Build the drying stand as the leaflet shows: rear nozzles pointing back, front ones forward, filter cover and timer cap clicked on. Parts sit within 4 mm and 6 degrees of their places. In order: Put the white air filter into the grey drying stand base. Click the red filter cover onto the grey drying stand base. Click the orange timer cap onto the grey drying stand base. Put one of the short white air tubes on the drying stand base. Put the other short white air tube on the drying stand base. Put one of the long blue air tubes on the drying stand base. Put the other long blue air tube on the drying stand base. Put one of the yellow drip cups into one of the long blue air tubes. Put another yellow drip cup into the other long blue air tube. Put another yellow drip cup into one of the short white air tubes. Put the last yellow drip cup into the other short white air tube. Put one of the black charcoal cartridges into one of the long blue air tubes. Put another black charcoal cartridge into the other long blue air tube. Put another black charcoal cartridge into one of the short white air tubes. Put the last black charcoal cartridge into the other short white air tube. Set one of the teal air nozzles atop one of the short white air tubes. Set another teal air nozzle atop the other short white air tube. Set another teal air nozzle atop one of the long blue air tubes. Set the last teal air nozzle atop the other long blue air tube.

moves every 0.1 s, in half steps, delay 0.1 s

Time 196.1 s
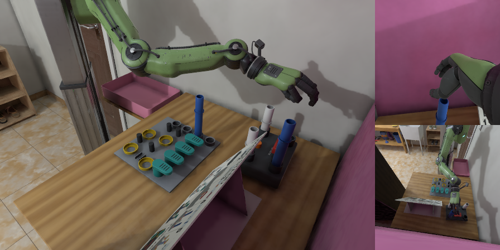C537 R582582391569572492541453422044t515517624i524576625m506577625r490541565e465569423

R493498532496470482500
R488504534497468484500
R483506537498466487500
R478510539499466489500
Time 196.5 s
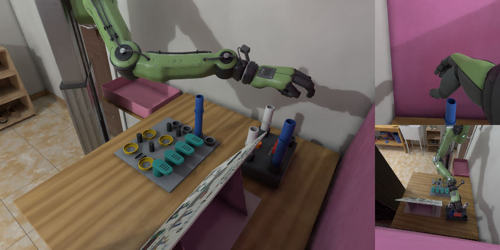C537 R581582397578563506549445433044t515517624i524576625m506577625r490541565e458568418

R472512537501466492500
R468514538502464494500
R463516540501464496500
R458518541503464499500
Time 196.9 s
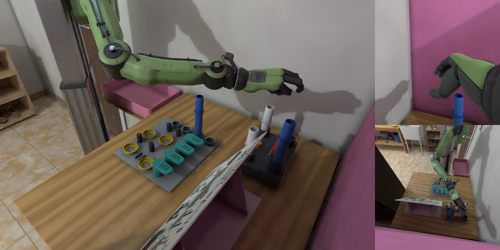C537 R575584406578557525561442446044t515517624i524576625m506577625r490541565e451566413

R455520539502464501500
R451520538503464503500
R447522537502464507500
R443522535501464509500
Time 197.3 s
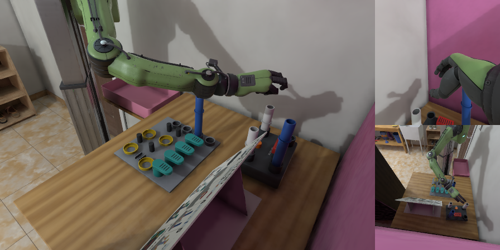C537 R566588415569557545573442462044t515517624i524576625m506577625r490541565e445561409

R440522534503464510500
R440522534504466512500
R438522534504466514500
R435522535503466516500
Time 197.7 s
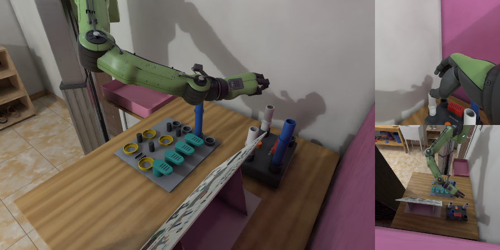C537 R554593422551560561583448481044t515517624i524576625m506577625r490541565e441555405

R433522534502466518500
R432520532502468518500
R433520530502470520500
R433520530504470520500
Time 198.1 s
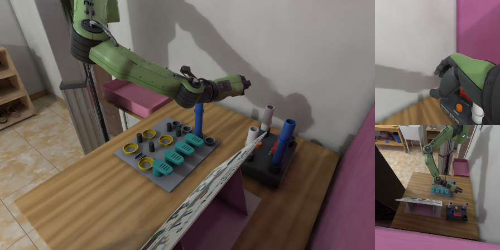C537 R539598430529564572591459500044t515517624i524576625m506577625r490541565e440548402

R433520530503472522500
R433520530503472522500
R435520528501476522500
R445520523502482518500
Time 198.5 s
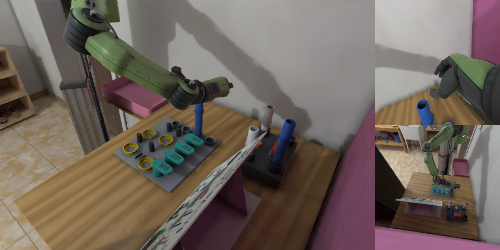C537 R525602436504565576594472518044t515517624i524576625m506577625r490541565e440541401

R457518519502486513500
R473514512501492509500
R485510506500498506500
R495506502
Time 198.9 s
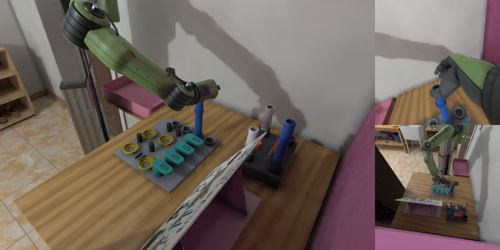C537 R515606440490563577594482528044t515517624i524576625m506577625r490541565e441539400

hold
hold
R500514500501506498500
R498530499501514498500
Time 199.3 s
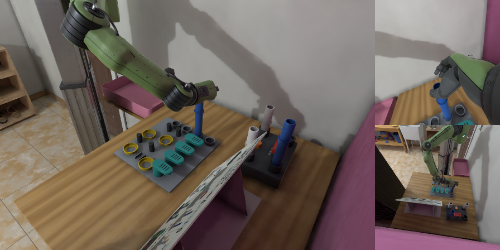C537 R514607440489563577595483527044t515517624i524576625m506577625r490541565e441539400

R496546499500522500500
R496552499500526500500
R496552501500526500500
R497546501498522499500
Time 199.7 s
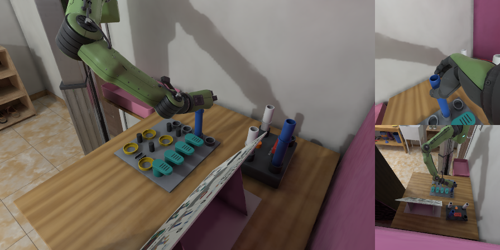C537 R514616440502563578598482512044t515517624i524576625m506577625r490541565e435546401

R497536501498518499500
R500526500500514500500
hold
R500504500
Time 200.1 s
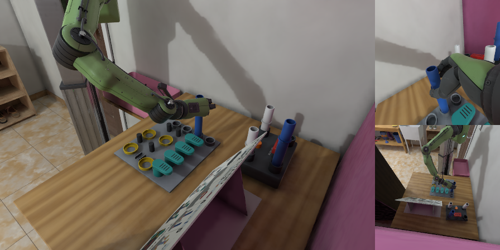C537 R514623440511563577598482500044t515517624i524576625m506577625r490541565e429553402

hold
Rt500505500i500495500m500495500
hold
Rm500495500
Rt500503500i500496500m500495500
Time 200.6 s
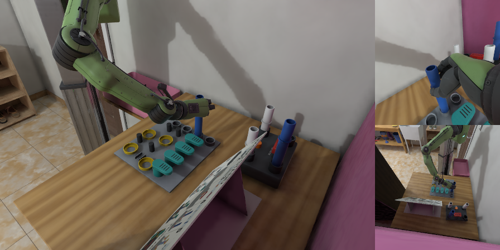C537 R514623440512563577598482500036t516521624i524572625m506572625r490541565e429554403

Rt499503500i500496500m500495500
Ri500496500m500495500
Rt500503500i500496500m500495500
Rt500499500i499500500m500495500
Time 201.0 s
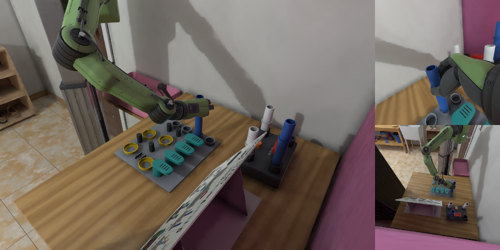C537 R514623440511563577598482500029t515523624i524568625m506567626r490541565e429554403

Rm500497500
Rt501509498i499496499m500496498
Rt501521495i499491498m500493496r500500497
Rt502527492i499487497m500489495
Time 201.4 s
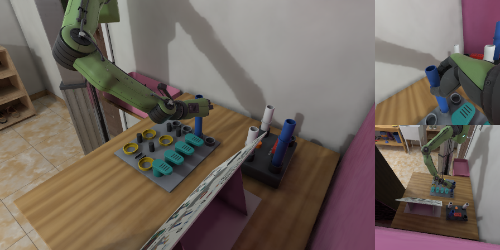C537 R514623440511563577598482500027t515524624i523567625m506564625r490541565e429553403

R499496502500498500500r500500497
R501486503500494500500i499487496m499487495r500500497
R502478501500488500500
R502472501500486500500r500500497
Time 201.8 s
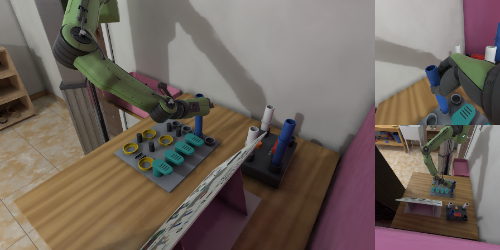C537 R514622440509563577598482503025t515526624i524566625m507565625r490541561e430552402

R503466499500482500500r500501497
R504456501500478500500
R504452501500476500500
R504454501500478500500t502525492r500501498
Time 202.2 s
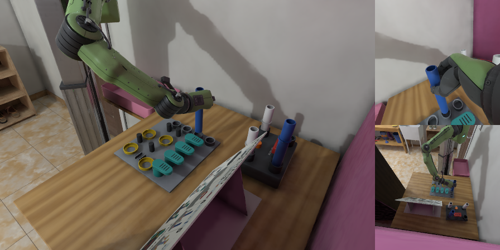C537 R514614440499564577597482516025t515525624i524566625m506564625r490542558e435546401

R502464501500482500500
R500472500500488500500
R500484500502492501500
R500492500
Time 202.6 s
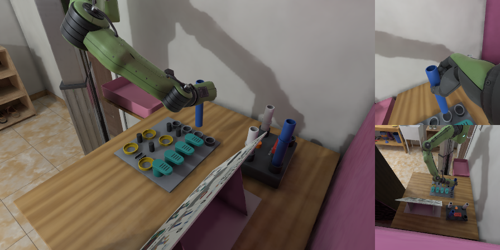C537 R514607440490564576595483527025t515525624i524566625m506564625r490543556e440539400

hold
hold
hold
B500500505
B500500519
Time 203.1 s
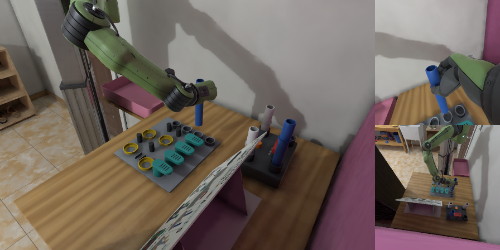C537 R514607440489563577594483528025t515525624i524566625m506564625r490543556e441539400

R501498503 B500500536
R502498505 B500500547
Rt502522494i498489497m499489496r500501499 B500500544
Rt502517496i498492498m500491497 B500500530
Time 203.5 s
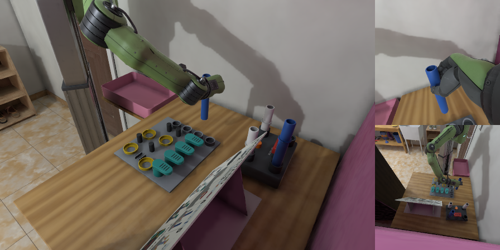C537 R522607452481563575591482537025t515525624i524566625m506564625r490543556e451539405

R496500498
R496500496
hold
hold
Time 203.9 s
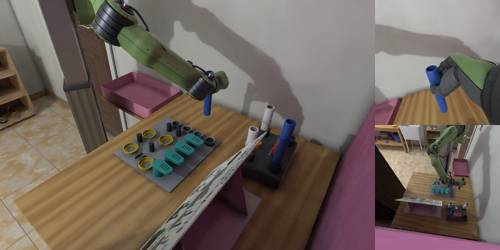C537 R524607457479563575590482541025t515525624i523566625m507564626r490544555e457539408

Rt502519495i499491497m499491496
hold
Rt502520494i499490497
hold
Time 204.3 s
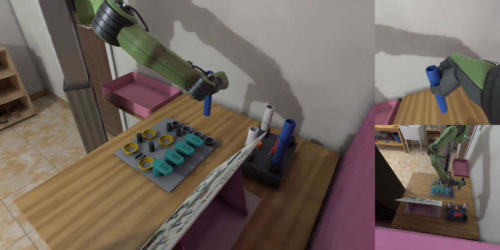C537 R524607457479563575590483540025t515525624i523566625m506564625r490544555e456539408

hold
hold
R509504500501506498500
R517508497499514497500
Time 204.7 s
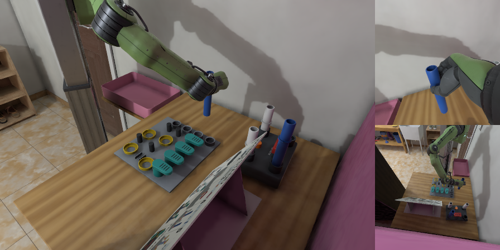C537 R524607457479563575590482540025t515525624i524566625m506564625r490544555e456539408

R529514497500522496500
R536518496500528496500
R543520495501532494500
R546520494501534494500
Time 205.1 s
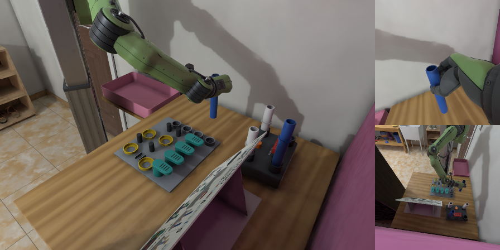C537 R531610456493563577595480525025t515525624i524566625m506564625r490544555e454544408

R548518493501534494500t502521494i499489497m499490496
R547514495501534494500t502524493i498488497m499489496
R549512496501534494500t502525492m499488495
R551510497503534495500i498487496m500488495
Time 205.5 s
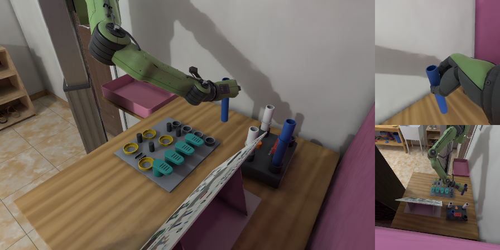C537 R541613455515562577597475501025t515525624i523566625m506565626r490544555e450552409

R552506495503534495500
R554504496503534495500
R555500497503534495500
R557496498503534495500
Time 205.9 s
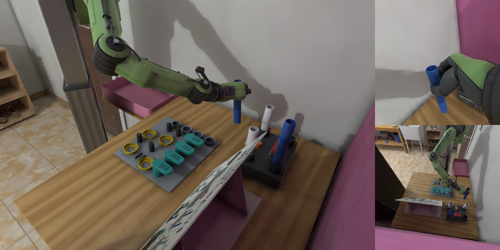C537 R553614453535560572593472478025t515526624i523566625m507564625r490544555e449562412

R562490498503532495500
R563484496503532495500
R565480495503532495500
R566478493502532496500
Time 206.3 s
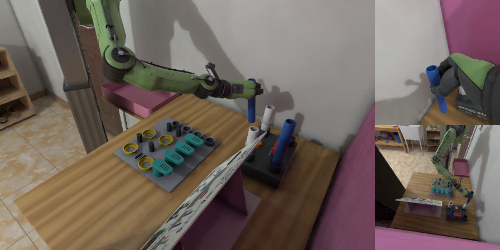C537 R566612452553557563585470456025t515526624i523566625m507564625r490544555e451571419

R566474489504532497500
R565470481503532499500
R564468476502532501500
R561468473501532503500
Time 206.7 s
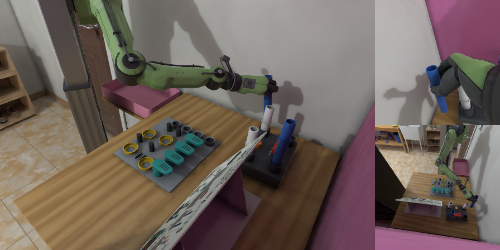C537 R580606449566555551572470438025t515526624i523566625m507564625r490544555e457578426

R558470464503530504500
R552472459502530505500
R545474451503530508500
R537478445502530510500
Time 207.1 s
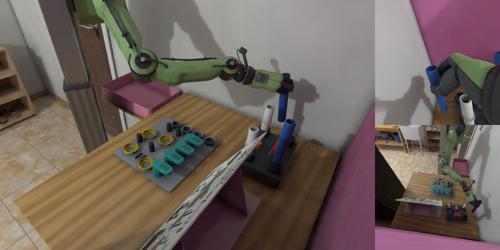C537 R591601441574557536558473423025t515526624i523566625m507564625r490544555e466579434

R528482440504528511500
R521488437504528511500
R512494437504526511500
R507500438504524511500
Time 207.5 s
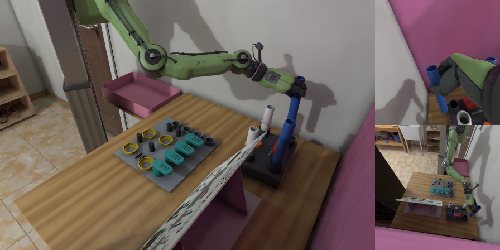C537 R597598428575562523544479412025t515526624i523566625m507564625r490544555e475577438

R499502448503520508500
R497504461503514508500
R497504476
R497502487501504503500
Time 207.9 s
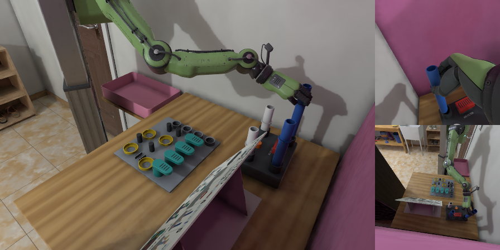C537 R597600419574566516534483408025t515526624i523566625m507564625r490544555e479574439

R498500495500502500500
R498498499
hold
hold
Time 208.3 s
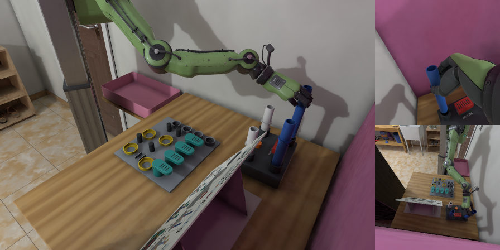C537 R597600417573566514533484407025t515526624i523566625m507564625r490544555e479574439

R500504500
R498510499499500502500
R497512501
R499512502500498500500
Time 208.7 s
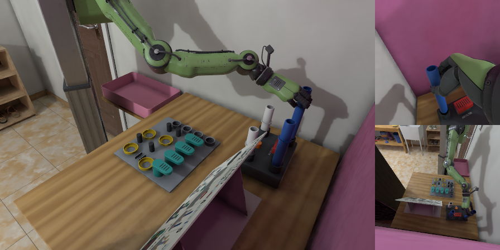C537 R596601417573567514533484407025t515526624i523566625m507564625r490544555e479574439

R499512502
R500510500500498500500
R500506500
hold
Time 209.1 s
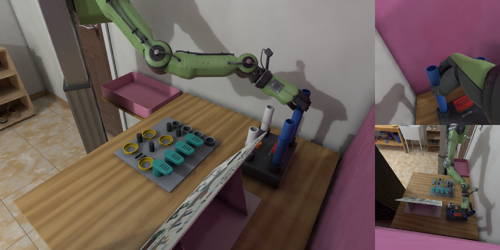C537 R596604417573567515534484407025t515526624i523566625m507564625r490544555e479574440

hold
hold
R499508502500498500500
R499520502500496500500
R498528499500496500500
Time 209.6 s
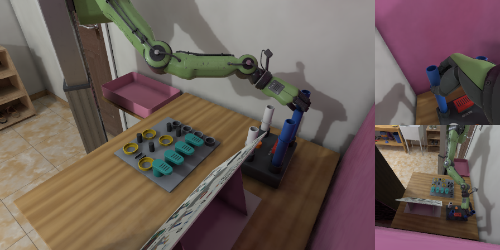C537 R596605417573567516535484408025t515526624i523566625m507564625r490544555e479575440

R500526500500496500500
R500520500
R500512500500498500500
hold
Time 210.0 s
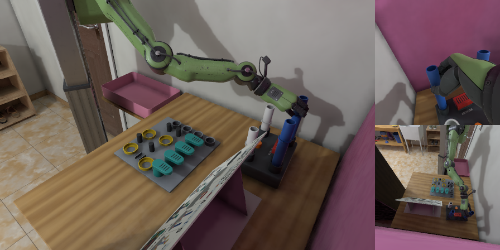C537 R596610417572567518537484409025t515526624i523566625m507564625r490544555e479576441

hold
Rt501519495i499491497m499491497
R500502500t500506499i500497499m500497499
Rt500499500i500501500m500501500
Rt500498500i500502500m500502500
Rt500497500i500503500m500503500
Rt500496500i500504500m500504500
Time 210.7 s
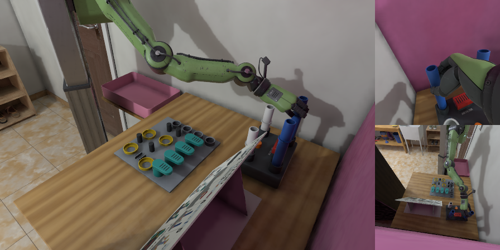C537 R596610417572567518538484409029t515523624i523568625m507566625r490544555e479576442

Rt500492500i500508500m500510500r500498504
Rt500495500i500506500r500497506
Ri500504500r500498507
Rr500499506
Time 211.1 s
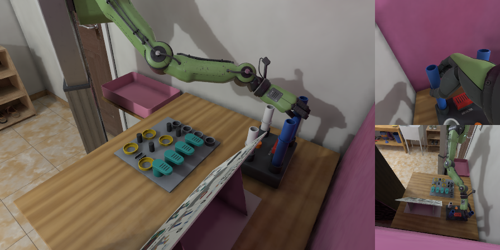C537 R596611417572567518538484409043t515517624i523575625m507575626r490541559e479576442

R500496500r500500505
R499488502
R499476502500504500500r500500502
R499458502500506500500
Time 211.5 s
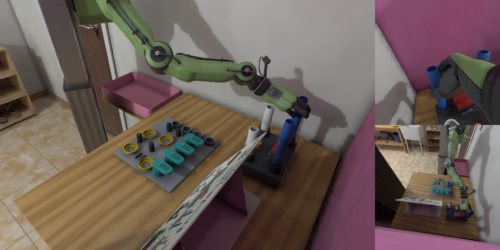C537 R596609417572567518537484409045t515517624i524576625m507577626r490541566e479576441

R499444502500508500500
R499434502500510500500
R499428502500512500500
R487432498500514500500
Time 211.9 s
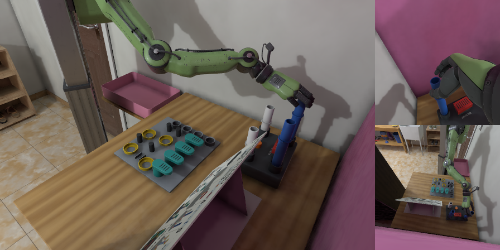C537 R596597417573567513531484406045t515517624i524576625m507577625r490541566e479574439

R471446495500514500500t500496500i500505500m500504500
R448468492497514501500t500488500i500513500m500512500
R430486492494512504500t500488500i500513500m500513500
R415506500490510506500t500491500m500509500
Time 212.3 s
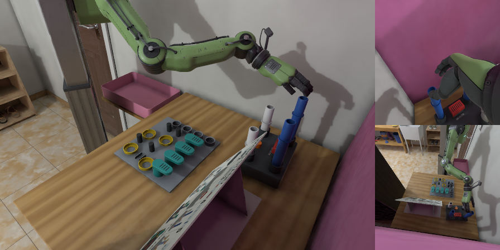C537 R589588416574567505522483404059t515510625i524584626m507584626r490541566e476571433

R405520510486506511500
R402534520484502514500
R405542528485498517500
R408550532486494520500
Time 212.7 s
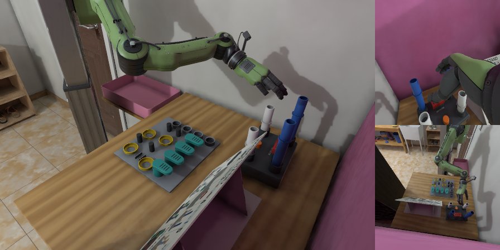C537 R569592417569572495520475405071t515504624i524590625m507590626r490541566e462565420

R409554535486492522500
R411558534489492521500
R411560534491490522500
R412560532493490523500
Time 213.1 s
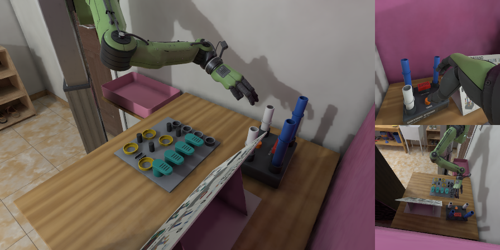C537 R550603424559580491528469409071t515504624i524590625m507590626r490541566e454558413

R413562530495490524500
R412562527497490523500
R411560525499490524500
R410560522501490525500
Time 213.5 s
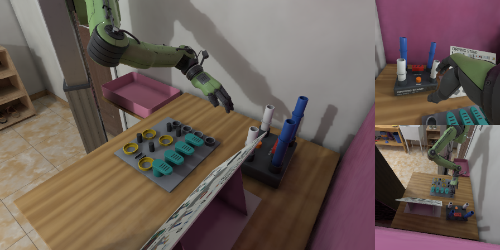C537 R531615429546588492539472413071t515504624i524590625m507590626r490541566e449554409

R410558519502492523500
R408558518504494522500
R407558516506496523500
R406558513509500522500
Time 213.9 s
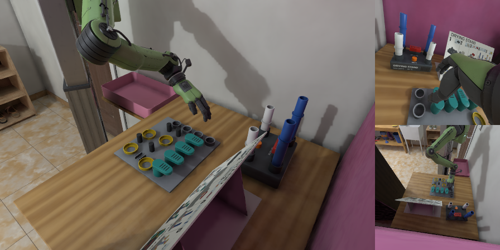C537 R512626433531595496548480415071t515504624i524590625m507590626r490541566e444551407

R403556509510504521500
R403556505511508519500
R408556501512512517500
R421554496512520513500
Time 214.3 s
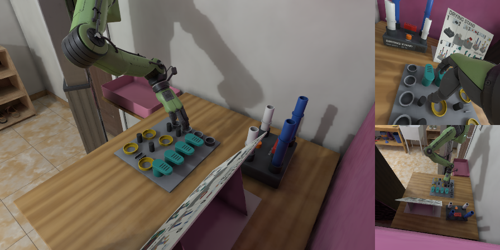C537 R492638434518598501547493412071t515504624i524590625m507590626r490541566e434553406

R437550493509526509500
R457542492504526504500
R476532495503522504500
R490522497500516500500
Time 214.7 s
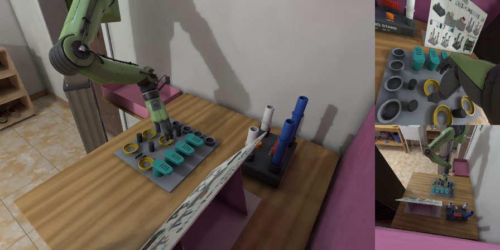C537 R481647433513599504531500405071t515504624i524590625m507590626r490541566e422561409

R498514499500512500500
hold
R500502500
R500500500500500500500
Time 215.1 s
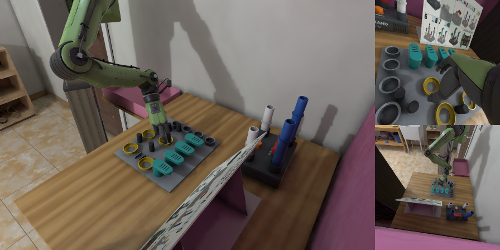C537 R480650432513599503525500403071t515504624i524590625m507590626r490541566e418567413

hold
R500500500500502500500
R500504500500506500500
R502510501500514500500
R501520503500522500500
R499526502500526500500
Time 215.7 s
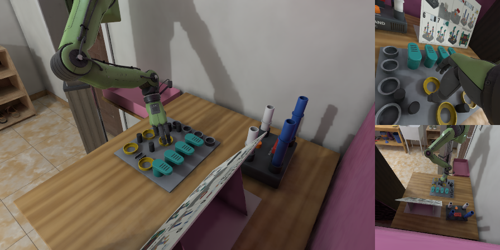C537 R480651432514599503520500402071t515504624i524590625m507590626r490541566e417570414

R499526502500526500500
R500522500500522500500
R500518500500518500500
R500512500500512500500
